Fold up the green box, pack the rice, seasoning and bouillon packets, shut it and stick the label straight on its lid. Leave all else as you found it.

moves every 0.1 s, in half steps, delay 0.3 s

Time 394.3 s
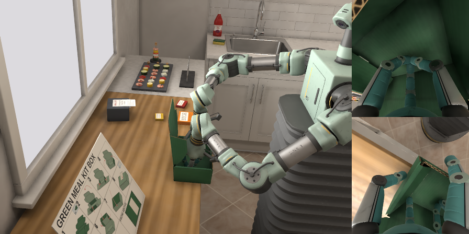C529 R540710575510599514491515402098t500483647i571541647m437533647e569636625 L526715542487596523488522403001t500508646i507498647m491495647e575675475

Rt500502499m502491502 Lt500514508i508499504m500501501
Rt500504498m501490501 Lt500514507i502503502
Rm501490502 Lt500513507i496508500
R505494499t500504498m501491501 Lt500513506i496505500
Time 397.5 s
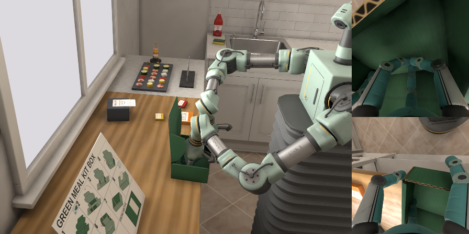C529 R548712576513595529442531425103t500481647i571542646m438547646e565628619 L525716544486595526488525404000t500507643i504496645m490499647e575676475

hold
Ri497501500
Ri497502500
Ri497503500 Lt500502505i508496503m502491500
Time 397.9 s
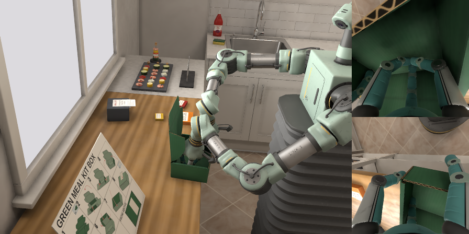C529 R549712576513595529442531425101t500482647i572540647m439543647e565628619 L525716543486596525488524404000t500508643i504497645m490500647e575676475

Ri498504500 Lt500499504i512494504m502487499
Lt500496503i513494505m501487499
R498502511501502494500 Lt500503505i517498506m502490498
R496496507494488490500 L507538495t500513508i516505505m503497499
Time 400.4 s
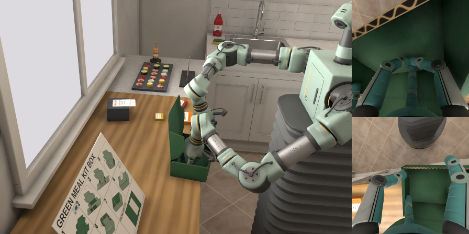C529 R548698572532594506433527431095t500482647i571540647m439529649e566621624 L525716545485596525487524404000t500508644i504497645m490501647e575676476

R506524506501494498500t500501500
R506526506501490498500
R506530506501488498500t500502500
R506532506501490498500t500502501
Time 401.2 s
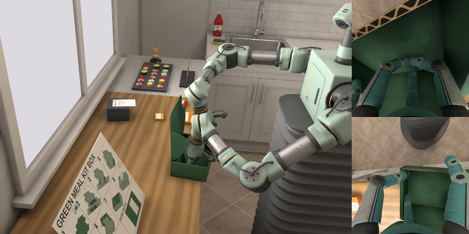C529 R549700572532594508438528427093t500483646i571540647m439525650e566623622 L525716545485596525487523404000t500508644i504498645m490501647e575676476

Rt500498501m501495500
Rt500497501m501492501
Rt500496501m501490501
Rt500496502
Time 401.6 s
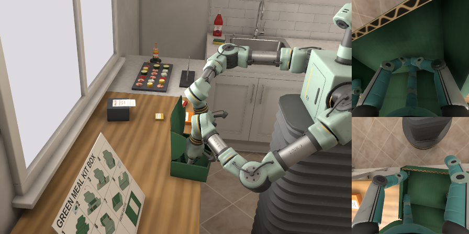C529 R549700572532594510440529425092t500484646i571540647m440522650e566623621 L525716545485596525487523404000t500508644i504498645m490501647e575676476

Rt500497504
R508520507t500499504e505518512
R508498502500500500500e505504512
R510474503499500502500
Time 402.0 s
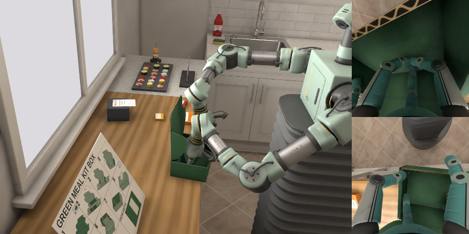C529 R549701571532594510440529425093t500481645i571540647m440520651e565624621 L525716545485596525487524404000t500508644i504498645m490501647e575676476

R512446507494496503500t500499499 Lt500502504i506497502m501493499
R507432523487490506500 Lt500502505i510494503m500486500
R503440539481480509500 Lt500500504m500486500
R497460554476474509500 Lt500505506i516498505m501487499
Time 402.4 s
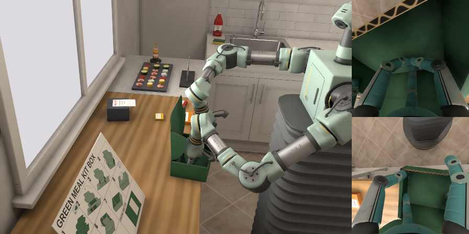C529 R549699571532594511441529425093t500481649i571540647m441520651e566623621 L525716545486596525488523404000t500508644i504498645m490501647e575675476

R493470559473470510500 Lt500514508i516505505m502491499
R492480565474468508500 Lt500524510i512507504m503499500
R494488566476466509500
R494496570479464508500
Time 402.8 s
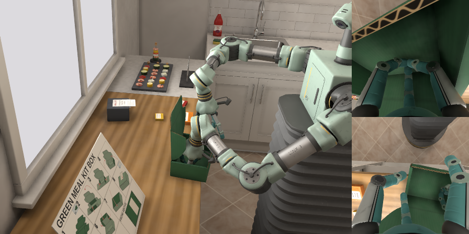C529 R550689577526597503449516415091t500482646i571540647m440513651e570618632 L524717543485596524488522403004t500499643i505489644m491486646e575676475

R495500571479464508500
R494500573479464508500
R495500571479464508500
R494500570479464508500 L507540500492500490500
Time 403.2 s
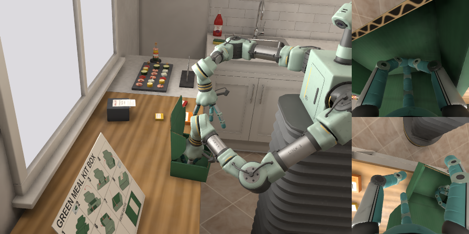C529 R549687589521598494467501405091t500482646i571540647m440512651e578621646 L524716544486596524488523403003t500502643i506491644m492487647e575675476

R494500570481464509500 L508538502486500480500
R486504564480464511500 L509536505479500472500
R471510553479464513500 L510536506477500468500t500509504i502505502m499509500
R461516542477464512500 L513534505475500467500t500512505i500508501m499513500
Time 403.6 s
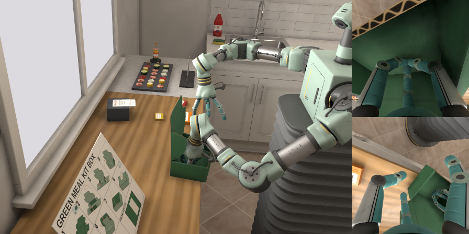C529 R548687601518597485489487401091t500482646i571540647m440512651e587625657 L524716544487597523488522403003t500503643i506492644m493487647e574675476

R455516537476464514500 L516534505476500465500t500515505i498510500m501514500
R457516535476464514500 L516534500479500472500t500515506m501514500
R458516533477466516500 Lt500514506i500500501m501514499
R470512524483474513500 L519536491t500511507i501496501m496510501
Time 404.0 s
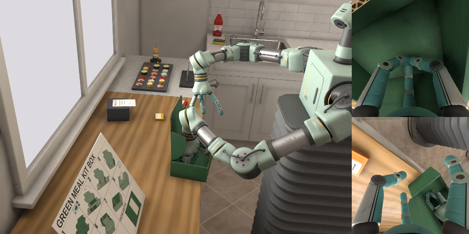C529 R543689611515596476511474404091t500482646i571540647m440512651e593630663 L524716546503599511491512401002t500508645i507497646m492492646e568668484

R484506512490484508500 L520536489498500492500
R495500501 Lt500498502i501494500m495490502
Lt500497501i500497499m498488500
Lt500496501i500499500m499486500
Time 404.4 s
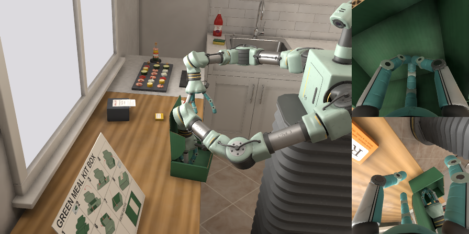C529 R537691616512593466531464412091t500482646i571540647m440512651e595635663 L525716546511599504491505401001t500511646i508497647m494501646e565663491

Lt500501503i500502500m497487502
Lt500507505i500505501m494491504
Lt500514506i501509501m494499504
R501500503
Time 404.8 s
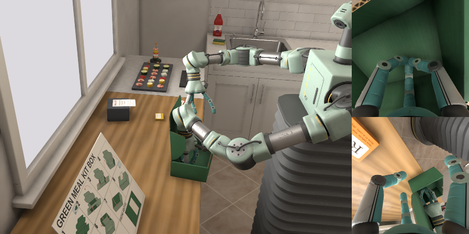C529 R536691616512593465533463413091t500482646i571540647m440512651e594636662 L525716545512599504492505400001t500503644i508492646m494491644e565663491

hold
hold
hold
R496498495499498502500
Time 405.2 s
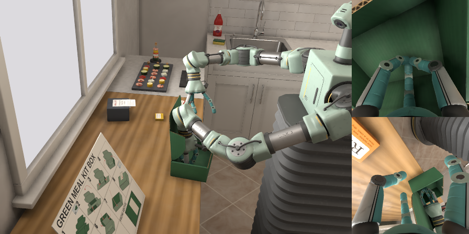C529 R536691617512593465533463413091t500482646i571540647m440512651e594636662 L525716546512599504492506401001t500506645i507495647m493492645e565663491

R474500478494492506500
R451502457488484512500
R450502427489486510500
R469500410
R515498427
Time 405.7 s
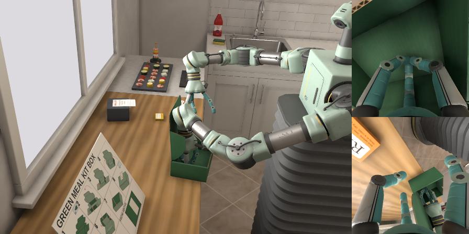C529 R535691616511593465535463414091t500482646i571540647m440512651e594636662 L525716546512599504491505401001t500507645i507496647m493492645e565663491

R555496458501502503500
R579496472507508504500
R579496463512514507500 L515536495498500496500
R563494444518520506500
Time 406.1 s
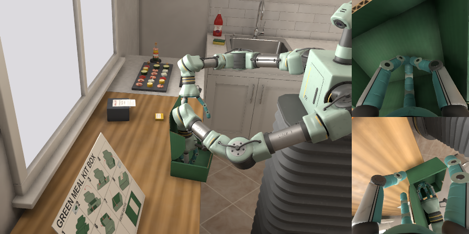C529 R529692603510592461542461418091t500482646i571540647m440512651e587639655 L525716546512599505491506401001t500507645i507496647m493492645e565663491

R544492433522526506500
R520490426523528504500
R499490426525530505500
R476492430525530501500
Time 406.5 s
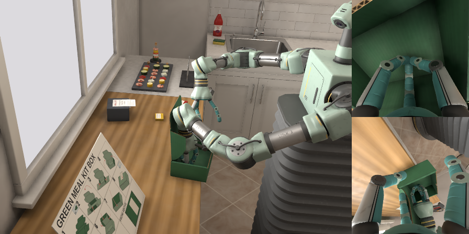C529 R542691597504594466536467413092t500482646i571540647m438510650e594638661 L525716546512599504491505401001t500507645i507496647m493492645e565663491

R458492436526530499500
R441498447524530495500
R434502459519528495500
R448504474512520495500
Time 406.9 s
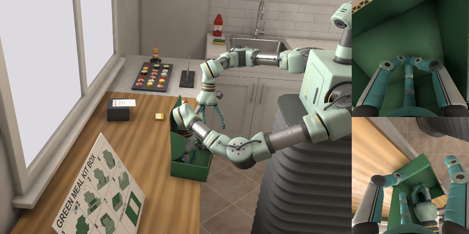C529 R543690585497598480520481404090t500482646i571540647m441510651e585634654 L525716546512599504491505401001t500507645i507496647m493492645e565663491

hold
hold
hold
R499500502500500500500
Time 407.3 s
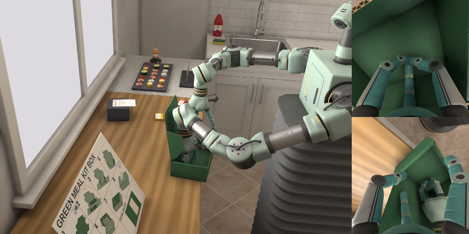C529 R533690578498600493504493400088t500482646i571540647m444510651e574630640 L525716546512599504491505401001t500507645i507496647m493492645e565663492

hold
R498500499
R504498498
R529490487503500499500
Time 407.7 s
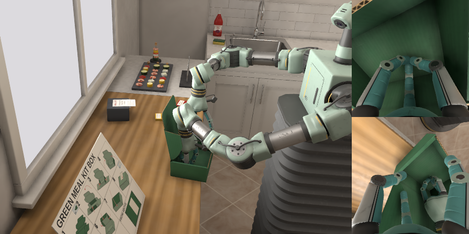C529 R532690578498600493502493400087t500482646i571540647m446511651e574629639 L525716546512599504491505401001t500507645i507496647m493492645e565663492

R559480474508500498500
R580472466511500497500
R586468467511500497500e489464487
R585460485
R578454506504500498500
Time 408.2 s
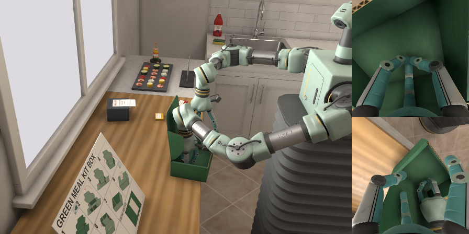C529 R538688576498600496502496400089t500482646i571540647m443511651e574628639 L525716546512599504491505401001t500507645i507496647m493492645e565663492

R552462514
R526480511
hold
hold
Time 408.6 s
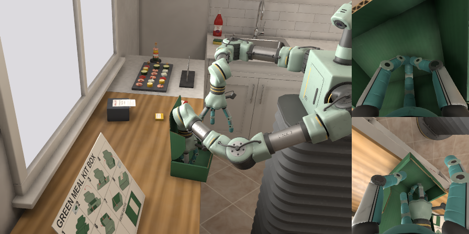C529 R552681573499600500502500400090t500482646i571540647m441512651e573620639 L525716546512599504491505401001t500507645i507496647m493492645e565663492

hold
hold
hold
R499498497
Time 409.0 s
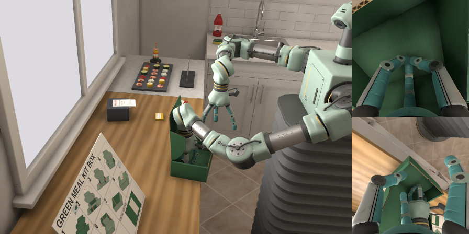C529 R554680574499600500502500400091t500482646i571540647m441512651e574618641 L525716546512599504491505401001t500507645i507496647m493492645e565663492

R499498495
hold
hold
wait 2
R511500520t500468502i479488500m508515496 L513532494504508505500t500502501i501500500m499502501
